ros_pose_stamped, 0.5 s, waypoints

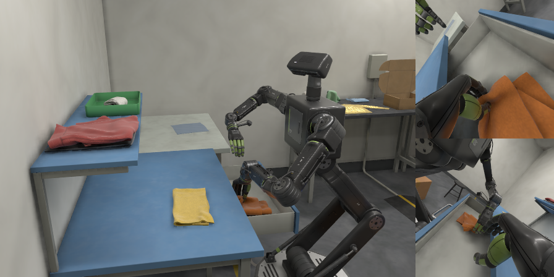R 300 -242 882, -1 35 -94, 1 94 35, 56, tips 15 11 124, 21 83 125, 4 83 125, -13 83 121, -28 86 109. L 332 -28 727, 12 8 -99, -1 100 8, 8, tips 17 -39 122, 21 -63 125, 4 -62 125, -13 -59 122, -27 -61 109. Base. Camera 725 1529 1574, -13 -94 -31, -99 15 -1
right_pose: {position: {x: 0.2998, y: -0.2418, z: 0.8816}, orientation: {x: -0.005, y: -0.984, z: -0.177, w: 0.004}}
right_gripper: {position: 0.0564}
right_thumb: {thumb_x: 0.0148, thumb_y: 0.0111, thumb_z: 0.1243}
right_index: {index_x: 0.0211, index_y: 0.0826, index_z: 0.1253}
right_middle: {middle_x: 0.0041, middle_y: 0.0825, middle_z: 0.1251}
right_ring: {ring_x: -0.0126, ring_y: 0.0831, ring_z: 0.1214}
right_little: {little_x: -0.0280, little_y: 0.0856, little_z: 0.1090}
left_pose: {position: {x: 0.3319, y: -0.0283, z: 0.7274}, orientation: {x: -0.005, y: 0.997, z: 0.042, w: 0.062}}
left_gripper: {position: 0.0081}
left_thumb: {thumb_x: 0.0170, thumb_y: -0.0392, thumb_z: 0.1225}
left_index: {index_x: 0.0208, index_y: -0.0627, index_z: 0.1251}
left_middle: {middle_x: 0.0038, middle_y: -0.0620, middle_z: 0.1247}
left_ring: {ring_x: -0.0127, ring_y: -0.0591, ring_z: 0.1220}
left_little: {little_x: -0.0273, little_y: -0.0605, little_z: 0.1095}
base: {forward: 0.0000, left: 0.0000, turn_left: 0.000}

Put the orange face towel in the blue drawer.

right_pose: {position: {x: 0.2999, y: -0.2418, z: 0.8816}, orientation: {x: -0.005, y: -0.984, z: -0.177, w: 0.004}}
right_gripper: {position: 0.0565}
right_thumb: {thumb_x: 0.0150, thumb_y: 0.0115, thumb_z: 0.1243}
right_index: {index_x: 0.0211, index_y: 0.0827, index_z: 0.1253}
right_middle: {middle_x: 0.0042, middle_y: 0.0821, middle_z: 0.1252}
right_ring: {ring_x: -0.0125, ring_y: 0.0833, ring_z: 0.1214}
right_little: {little_x: -0.0279, little_y: 0.0851, little_z: 0.1090}
left_pose: {position: {x: 0.3310, y: -0.0247, z: 0.7371}, orientation: {x: 0.001, y: 0.997, z: 0.055, w: 0.057}}
left_gripper: {position: 0.0001}
left_thumb: {thumb_x: 0.0169, thumb_y: -0.0491, thumb_z: 0.1195}
left_index: {index_x: 0.0208, index_y: -0.0534, index_z: 0.1224}
left_middle: {middle_x: 0.0037, middle_y: -0.0576, middle_z: 0.1238}
left_ring: {ring_x: -0.0128, ring_y: -0.0561, ring_z: 0.1211}
left_little: {little_x: -0.0271, little_y: -0.0587, little_z: 0.1095}
base: {forward: -0.0001, left: 0.0000, turn_left: 0.000}
